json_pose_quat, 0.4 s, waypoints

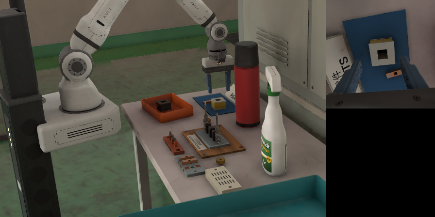R 559 -128 878, -1 0 -100, -96 30 1, 59. Camera -471 -1783 1553, 40 84 -36, 89 -46 -8
{"arm": {"position": [0.559, -0.128, 0.878], "rotation": [0.004, 0.593, -0.805, -0.002], "gripper": 0.059}}

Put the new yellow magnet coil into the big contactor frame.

{"arm": {"position": [0.555, -0.128, 0.831], "rotation": [0.004, 0.602, -0.798, -0.001]}}
